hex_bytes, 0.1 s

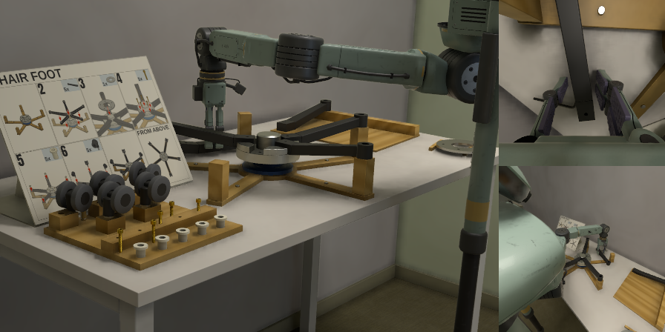R -82 475 1993, 1 100 -1, 25 -1 -97, 48. Base. Camera 513, 1 26 96, 100 -3 0

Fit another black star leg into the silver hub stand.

8047CD81680080080098F800800800
